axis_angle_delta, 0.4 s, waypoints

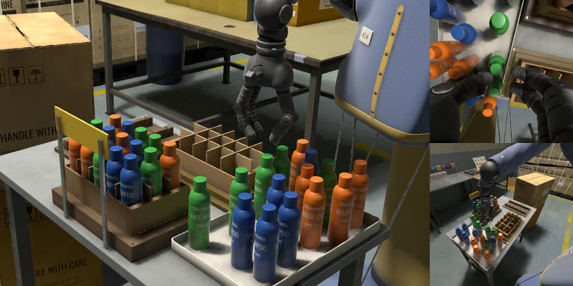R 612 247 216, 0 0 -100, 50 -87 0, 29, tips 0 -27 177, 15 25 178, -15 25 178. Base. Camera 1163 1294 706, -35 -84 -40, -93 37 3

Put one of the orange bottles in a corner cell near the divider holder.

position: 0.0 0.2 -0.1; gripper: 3.0; thumb: 0.0 0.0 0.0; index: 0.0 0.0 0.1; middle: 0.0 0.0 0.0
base: -1.5 9.0 4.3
